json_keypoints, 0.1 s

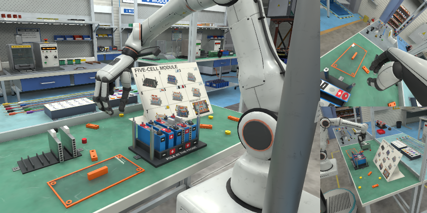R 556 169 173, -1 1 -100, -6 100 1, 29, tips 21 41 177, 33 91 178, 9 91 178, -14 57 93, -30 55 85. Base. Camera -211 521 438, 77 -56 -30, -58 -81 1
{"arm": {"points": [556.6, 168.1, 293.3, 557.1, 145.1, 173.1, 554.0, 193.8, 173.6], "thumb": [21.3, 41.1, 176.9], "index": [33.2, 91.2, 178.1], "middle": [8.7, 91.4, 177.9], "ring": [-13.9, 56.9, 93.5], "little": [-29.9, 55.1, 85.0]}, "base": [0.0, 0.0, 0.000]}

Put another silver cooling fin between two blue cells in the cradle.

{"arm": {"points": [577.2, 214.9, 291.3, 579.0, 193.1, 170.8, 576.3, 242.1, 171.9], "thumb": [21.2, 40.5, 176.5], "ring": [-14.0, 56.8, 93.5], "little": [-29.5, 55.1, 84.9]}, "base": [0.0, -0.1, 0.000]}
